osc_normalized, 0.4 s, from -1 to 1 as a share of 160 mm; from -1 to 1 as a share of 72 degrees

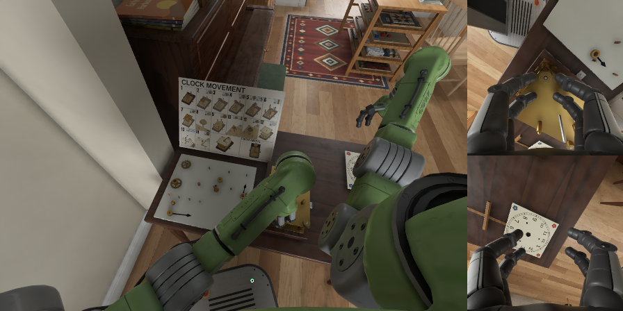R 461 -594 204, 0 0 -100, 100 0 0, 69, tips 18 -43 146, 18 43 147, -18 43 147, -18 -43 147. L 288 -194 116, 0 0 -100, 98 22 0, 28, tips 18 22 147, 18 -22 147, -18 -22 146, -18 22 146. Base. Camera 103 -19 750, 55 -12 -82, -21 -98 0

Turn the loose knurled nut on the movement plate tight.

[0.000, 0.000, 0.000, 0.000, 0.000, 0.000, -0.10, 0.000, 0.000, 0.000, 0.000, 0.000, 0.000, 0.000, 0.000, 0.000, 0.000, 0.000, 0.000, 0.068, 0.059, -0.002, 0.003, 0.002, 0.674, 0.55, 0.000, 0.000, 0.000, 0.000, 0.000, 0.000, 0.000, 0.000, 0.000, 0.000, 0.000, 0.000, 0.000, 0.000, 0.000]
